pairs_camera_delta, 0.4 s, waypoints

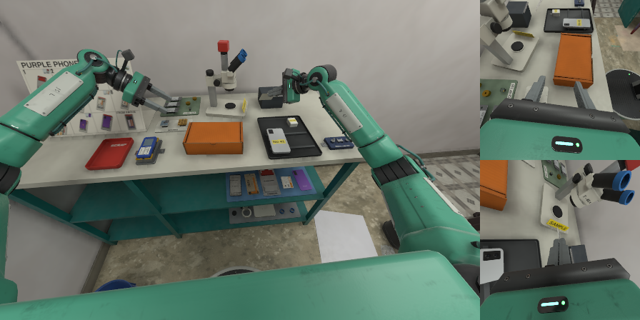R 133 -282 678, -63 -8 77, -6 -99 -14, 0. L -275 -208 594, 76 34 55, 2 84 -54, 60. Base. Camera 470, 0 -67 -74

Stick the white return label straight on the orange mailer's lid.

R: position x=-123 y=+63 z=-50 rotation rx=-0.4 ry=+1.3 rz=+1.7 grip=-1 | L: position x=+0 y=+0 z=+0 grip=+1 | base forward=+0 left=+0 turn_left=+0.0
